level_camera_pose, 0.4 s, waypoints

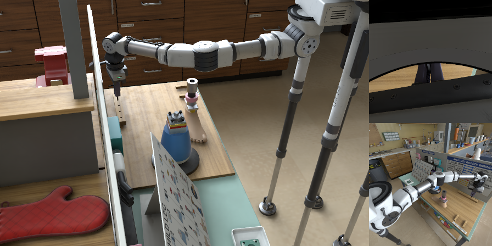R -245 995 1454, -1 100 1, -40 -1 92, 4. Base. Camera 1865, 2 62 79, 100 -3 0
R439749614499600501460499592004 B500500500

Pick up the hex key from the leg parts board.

R439736614499600501460499592000
